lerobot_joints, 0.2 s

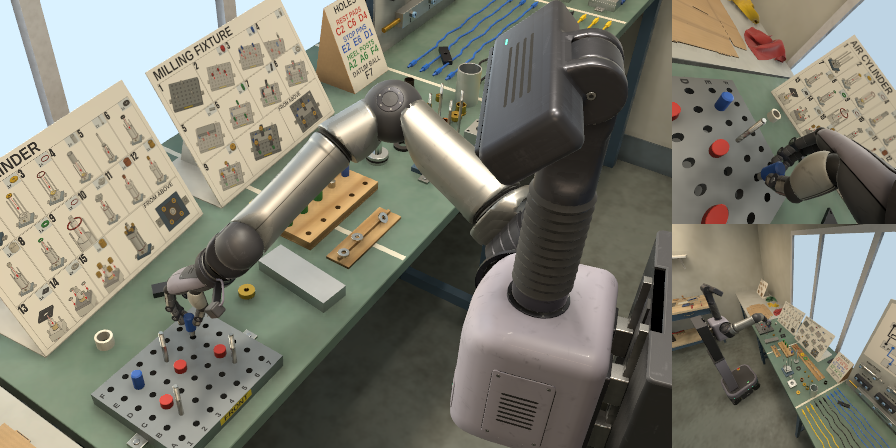R joints 116 30 49 101 -115 -47 85, 566 -63 910, 1 1 -100, 100 0 1, 9, tips 13 28 104, 19 50 105, 6 50 105, -8 36 46. Torso joints 754. Base. Camera 54 645 1819, 26 -72 -65, -94 -34 -1
{"j1.pos": 116.3, "j2.pos": 29.9, "j3.pos": 48.6, "j4.pos": 101.3, "j5.pos": -114.7, "j6.pos": -47.5, "j7.pos": 85.4, "grip.pos": 12, "thumb_x.pos": 12.7, "thumb_y.pos": 28.0, "thumb_z.pos": 104.1, "index_x.pos": 19.3, "index_y.pos": 50.5, "index_z.pos": 105.2, "middle_x.pos": 5.7, "middle_y.pos": 49.5, "middle_z.pos": 105.2, "ring_x.pos": -8.3, "ring_y.pos": 36.3, "ring_z.pos": 46.5, "t1.pos": 754.4, "forward.pos": 0.0, "left.pos": 0.0, "turn_left.pos": 0.0}

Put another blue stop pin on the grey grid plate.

{"j1.pos": 116.1, "j2.pos": 30.5, "j3.pos": 48.2, "j4.pos": 102.7, "j5.pos": -118.3, "j6.pos": -47.5, "j7.pos": 88.3, "grip.pos": 0, "thumb_x.pos": 12.9, "thumb_y.pos": 41.1, "thumb_z.pos": 100.1, "index_x.pos": 18.2, "index_y.pos": 43.7, "index_z.pos": 103.0, "middle_x.pos": 4.8, "middle_y.pos": 42.6, "middle_z.pos": 102.2, "ring_x.pos": -8.3, "ring_y.pos": 36.4, "ring_z.pos": 46.4, "t1.pos": 754.4, "forward.pos": 0.0, "left.pos": 0.0, "turn_left.pos": 0.0}
